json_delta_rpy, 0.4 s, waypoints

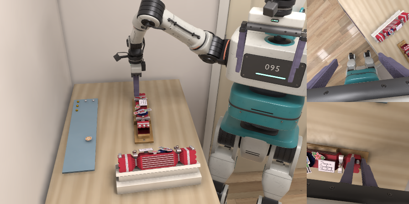R 67 -582 74, 1 0 -100, -86 -50 0, 20. L 372 -13 459, 0 0 -100, 0 -100 0, 128. Base. Camera 1179 25 856, -76 -35 -55, -42 91 0

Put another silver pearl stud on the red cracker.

{"right": {"position": {"x": 4.4, "y": -11.2, "z": 32.0}, "grip": 0.20}}
